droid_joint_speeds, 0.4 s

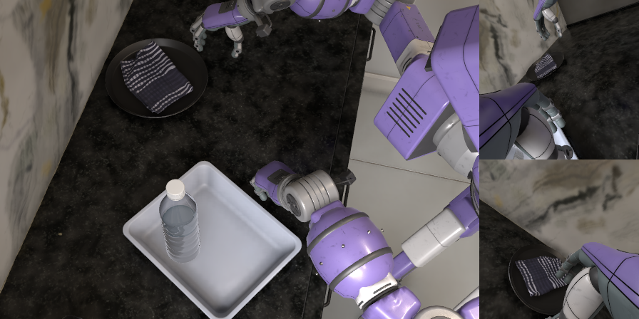R joints -38 59 93 114 65 -79 35, 306 -610 168, 4 -4 -100, 70 -71 6, 63, tips 15 8 124, 21 85 125, 4 85 125, -13 87 121. L joints 124 -2 -86 90 93 -57 8, 381 -240 134, -10 0 -99, -7 100 0, 28, tips 15 -25 124, 21 -68 126, 4 -68 126, -13 -69 121. Torso joints 349. Camera 793 238 1259, -29 -45 -85, -85 52 2

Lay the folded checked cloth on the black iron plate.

[0.01, -0.04, 0.06, 0.10, 0.02, -0.08, 0.03, 0.34, 0.000, 0.000, 0.000, 0.000, 0.000, 0.000, 0.000, 0.000, 0.000, 0.000, 0.000, 0.000, 0.00, 0.00, 0.00, 0.00, 0.00, 0.00, 0.00, 0.70, 0.000, 0.000, 0.000, 0.000, 0.000, 0.000, 0.000, 0.000, 0.000, 0.000, 0.000, 0.000, 0.000]
